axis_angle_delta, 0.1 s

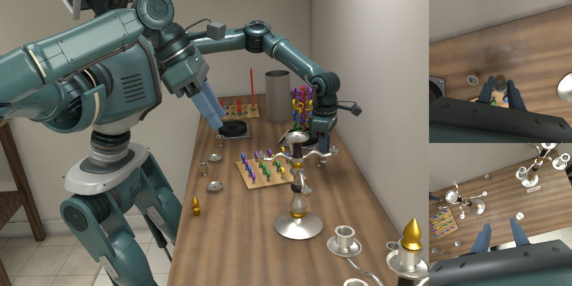R 433 -254 1183, 41 12 -90, 27 -96 0, 42. L 558 231 890, 0 1 -100, -11 -99 -1, 28. Base. Camera 708 -873 1439, -38 83 -41, 92 37 -10

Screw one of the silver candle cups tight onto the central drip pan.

right position: 0.0 0.0 0.0
left position: -0.3 -2.2 4.3; rotation: 0.00 0.00 1.00 6.5; gripper: 0.0
